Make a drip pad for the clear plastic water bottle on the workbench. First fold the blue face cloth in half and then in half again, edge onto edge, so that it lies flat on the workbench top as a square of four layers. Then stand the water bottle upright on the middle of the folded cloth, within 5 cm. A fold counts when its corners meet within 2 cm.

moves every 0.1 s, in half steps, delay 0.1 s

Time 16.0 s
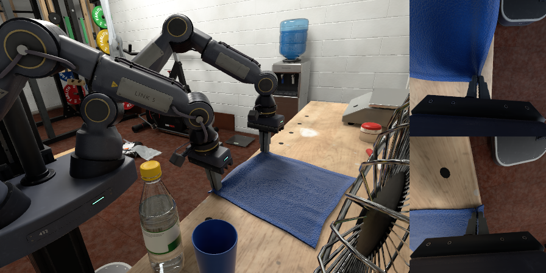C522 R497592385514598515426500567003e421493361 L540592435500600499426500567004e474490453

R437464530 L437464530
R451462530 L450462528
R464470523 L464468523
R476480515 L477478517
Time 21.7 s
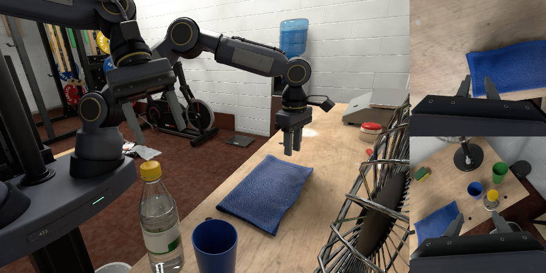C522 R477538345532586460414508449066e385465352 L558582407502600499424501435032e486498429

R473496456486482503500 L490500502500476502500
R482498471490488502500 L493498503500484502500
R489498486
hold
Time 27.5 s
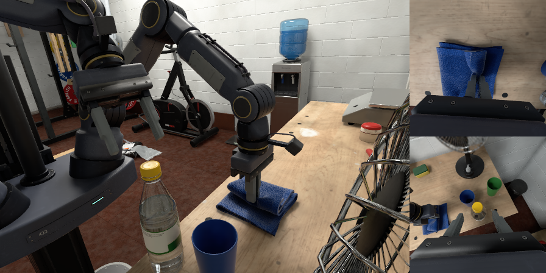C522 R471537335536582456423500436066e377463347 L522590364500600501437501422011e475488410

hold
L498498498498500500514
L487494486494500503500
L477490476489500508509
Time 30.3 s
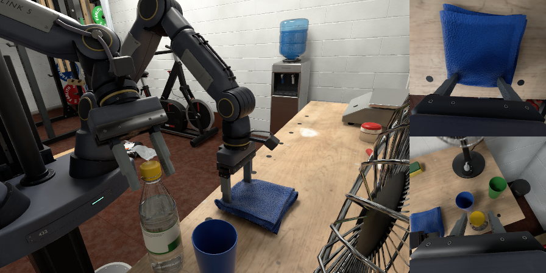C522 R477550327536582456423500436048e386466347 L514593379500600500439500421092e471482419

hold
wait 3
R498498500500500500496 L498482500
L498460500
L496438501
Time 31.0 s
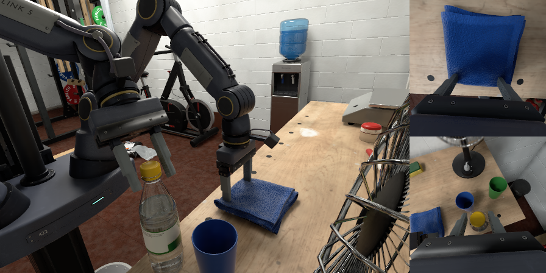C522 R477550327536582456423499436044e387466347 L515590379500600500439500421092e470481420

R496498501500500500496 L494424503
L490416522
R496498499500500500496 L482420546
L473444574
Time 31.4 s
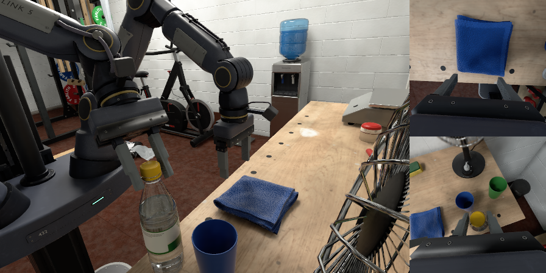C522 R477550327536582456423499436036e386466347 L513573384500600500439500421092e461474428

R498500500500500498496 L467468596
L467482604502500500500
R498498500500500500496 L465484604
L467486596
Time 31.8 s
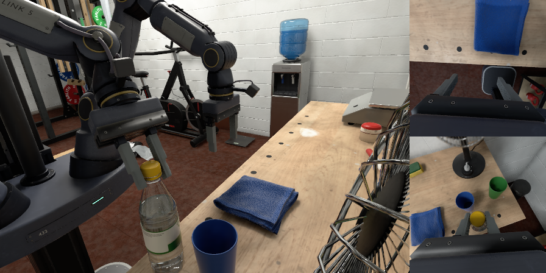C522 R477550328536582455423500436031e387466348 L506568406500600500438500421092e449468441

L468486590
R496498499 L474488576
R496498499500500500496 L479490561
L484494542
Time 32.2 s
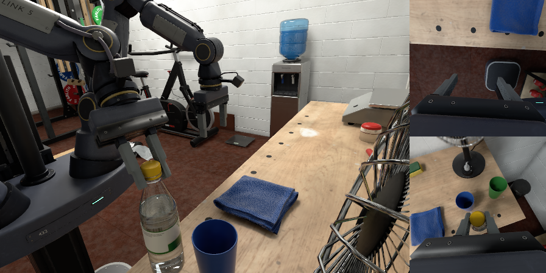C522 R477550328536582456423500436031e386466347 L501566423500600500438500421092e438466448

L487494529
L493496516
hold
hold
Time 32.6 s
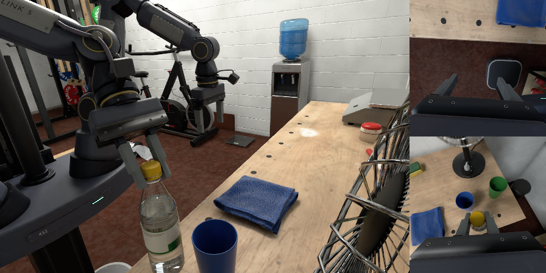C522 R477550328536582456423500436031e386466347 L499565427500600500439500421092e436466449

hold
L506502480500500500516
L519506460
L530510443
L538512430
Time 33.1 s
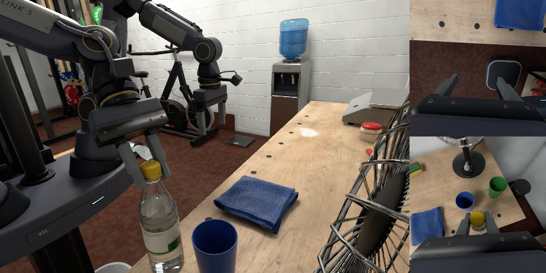C522 R477550328536582456423500436031e387466347 L503566421500600500439500421102e443467446

L542514421
L545516414
L547518414
L545516414
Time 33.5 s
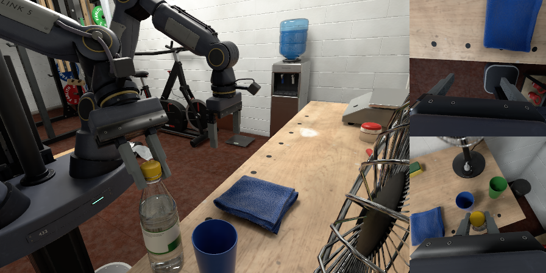C522 R477550327536582456423500436031e386466347 L512570404499600501439500421108e456471436

L546516412
L546516412
L546516412
L546518412
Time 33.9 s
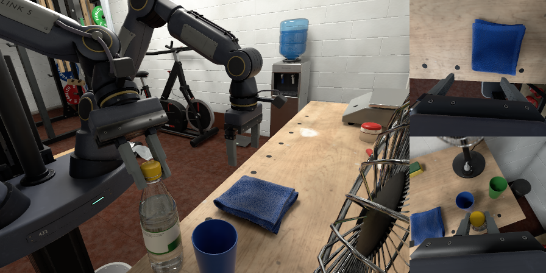C522 R477550328536582456423500436031e386466347 L523574385499600501439500421108e468479423

L545518416
L545522416
L534538434
L520558455
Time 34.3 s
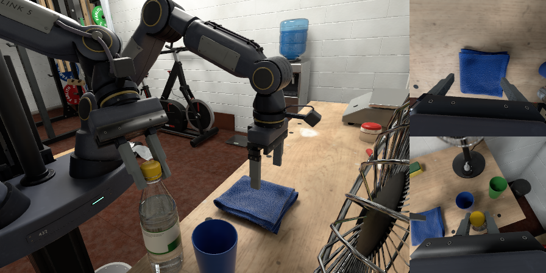C522 R477550327536582456423500436031e386466347 L534579367499600501439500421108e477491409

L508562476
L498556490
L496538499
L496524499
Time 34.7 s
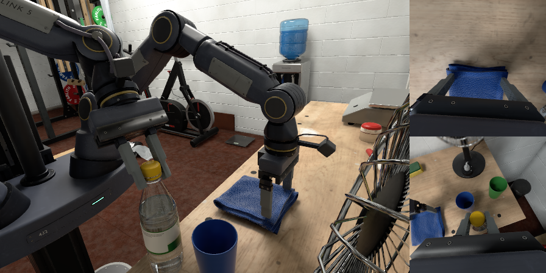C522 R477550327536582456423500436031e386466347 L535592362499600501439500421108e481497405

L496510499
hold
hold
hold
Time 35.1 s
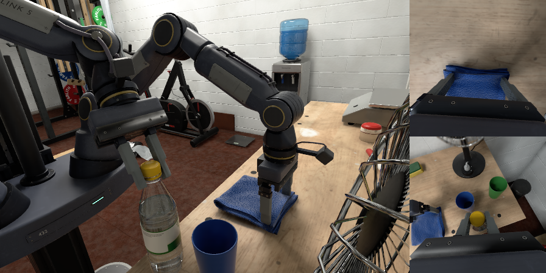C522 R477550328537582456423500436031e386466347 L535594362500600500439500421108e481497405

hold
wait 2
L496482501
L496458499
L496434499
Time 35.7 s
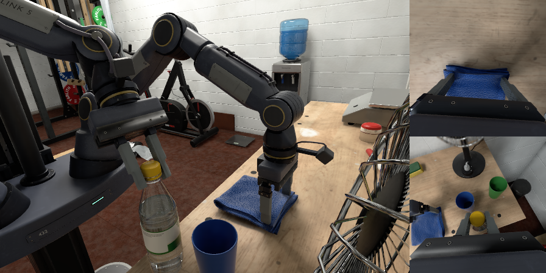C522 R477550327536582456423500436031e386466347 L535591362500600500439500421108e480496405

L497420505
L504416530
L511422559
L519446588
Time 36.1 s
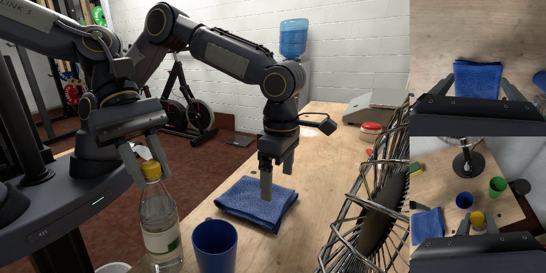C522 R477550327537582456423500436031e386466347 L536575366500600500439500421108e476489411

L524470605
L525482611
L525484609
L523484608
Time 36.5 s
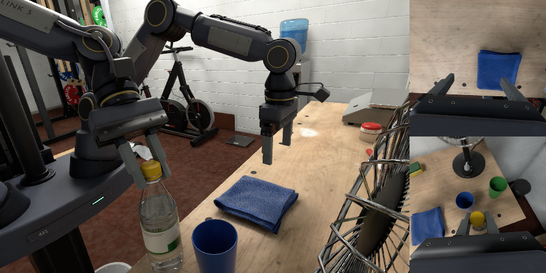C522 R477550328536582456423500436031e386466347 L542569388500600500439500421108e475485424

L520484596
L518486582
L514490564
L509492547
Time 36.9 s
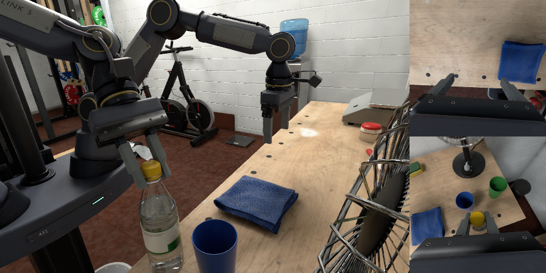C522 R477550328536582456423500436031e386466347 L547566408500600500439500421108e475485431

L504494532
L501496516
hold
hold
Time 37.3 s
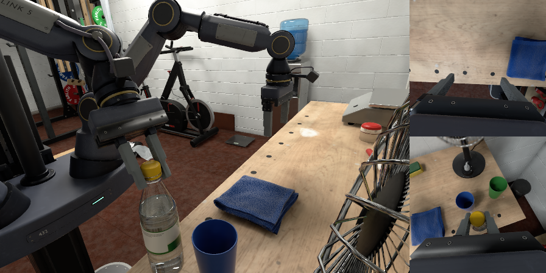C522 R477550328536582456423500436031e386466347 L548565414500600500439500421108e475485433

R496482499
R498462500
R504442509500498498500
R506434523500494498500
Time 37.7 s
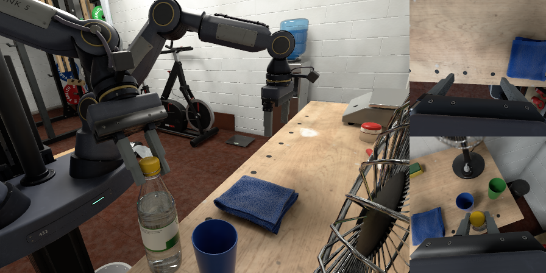C522 R477545328536582456423499436031e384465346 L548565414500600500439500421108e475485433

R523446555500486500500
R538468582500480500500
R547486599500478500500
R551494598500476498500
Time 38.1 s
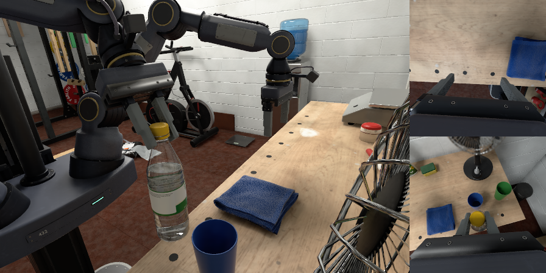C522 R484536341541582460431499428031e387466350 L548565414500600500439500421108e475485433

R560496588500476498500
R569496576500474500500
R585496559502474500500
R596496543502476498500
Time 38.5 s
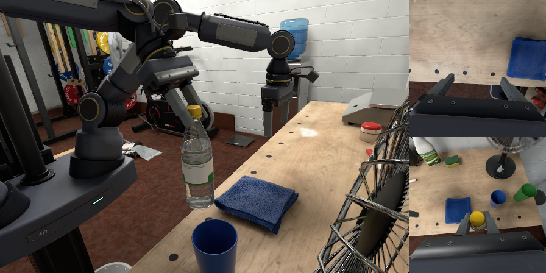C522 R499536360547582468445499416031e400473356 L548565414500600500439500421108e475485433

R601496530500476498500
R600500524500476498500
R585512518500480498500
R566528514502486498500
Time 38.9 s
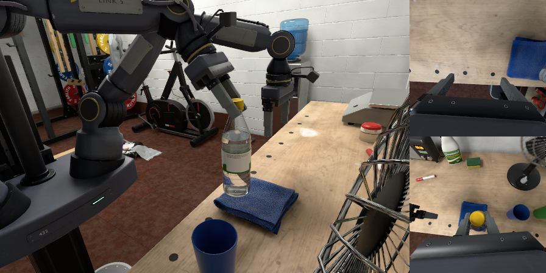C522 R521537366552582477460499408031e417486358 L548565414500600500439500421108e475485433

R534538508502492498500
R508538500500496498500
R496526499
R496514499
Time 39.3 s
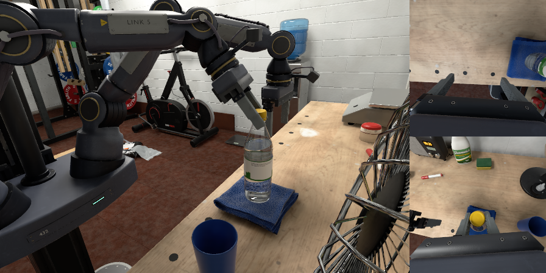C522 R528546368554582480466500406031e421491358 L548565414500600500439500421108e474485433

R496506499
hold
hold
hold
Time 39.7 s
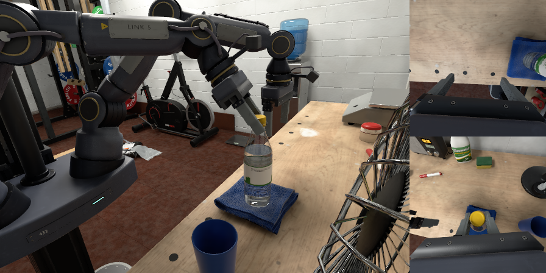C522 R528547368554582480466500406031e421491358 L548565414500600500439500421108e475485433

hold
R496496499
hold
hold
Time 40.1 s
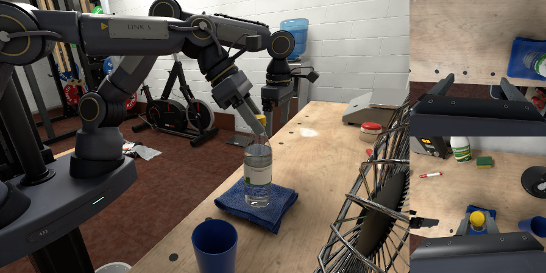C522 R528547368554582480465500406031e421491358 L548565414500600500439500421108e475485433

hold
R498500500500500500517
hold
hold
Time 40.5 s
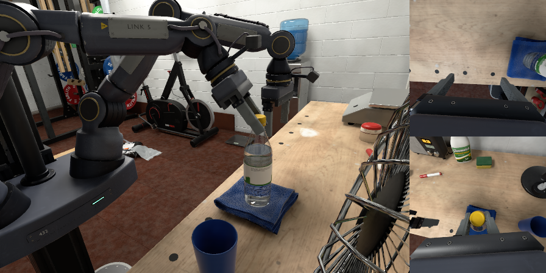C522 R528547368554582480465500406031e421491358 L548565414500600500439500421108e475485433

R496498499
R494496499500500500518
R490488502
R485480505500500500523
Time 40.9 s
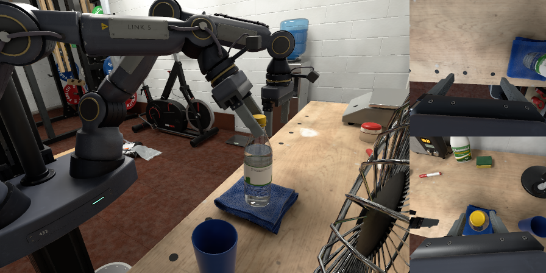C522 R527547368553582480465500406066e420491358 L548565414500600500439500421108e475485433

R475468507
R467456508
R461442511
R458438514
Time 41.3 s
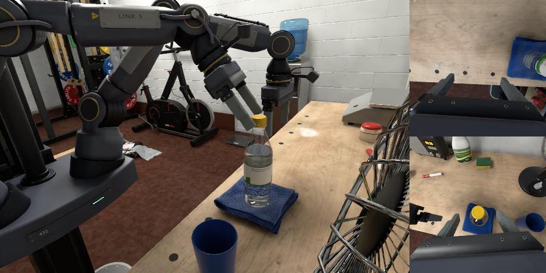C522 R522539370553582480465500406085e415485358 L548565414500600500439500421108e475485433

R458440514
R462446513
R469456510
R477468506
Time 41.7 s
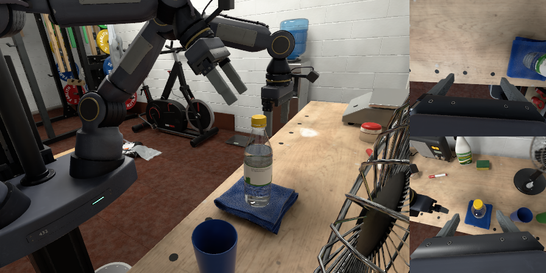C522 R514527373553582480465500406085e408479358 L548565414500600500439500421108e475485433

R486482503
hold
R496498501
hold
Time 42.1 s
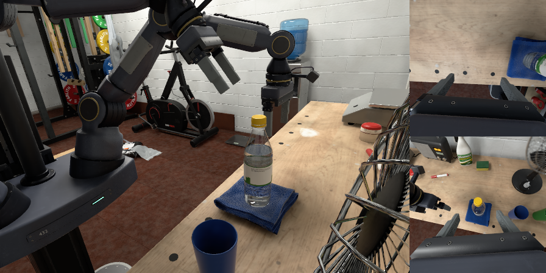C522 R512524374553582480465500406085e407478358 L548565414500600500439500421108e475485432

hold
hold
hold
hold
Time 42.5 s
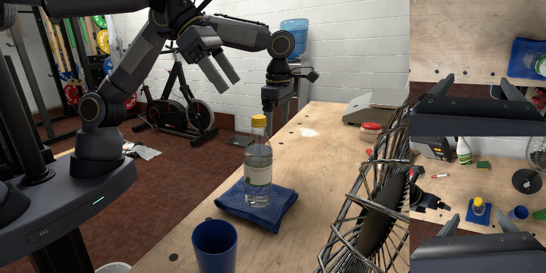C522 R512524374553582480465500406085e407478358 L548565414500600500439500421108e475485433

hold
hold
hold
hold
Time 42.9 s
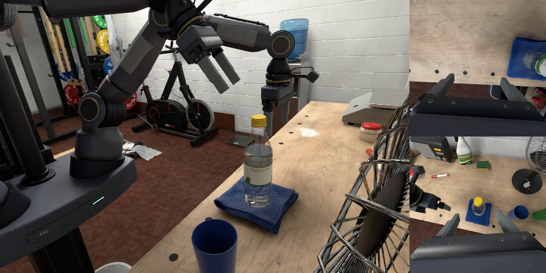C522 R512524374553582480465500406085e407478358 L548565414500600500439500421108e475485433

done
